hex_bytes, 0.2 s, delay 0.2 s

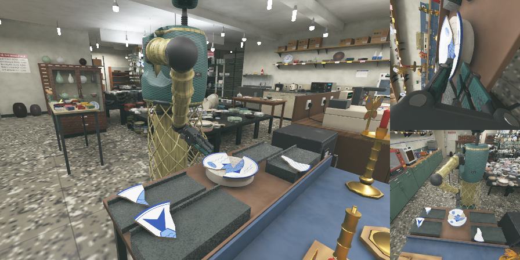R 70 354 879, 68 38 -63, -20 92 34, 20. Base. Camera 1213, 1 28 96, 100 -2 0

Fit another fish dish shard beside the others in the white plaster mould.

A327378227FC8757EBD31800800800
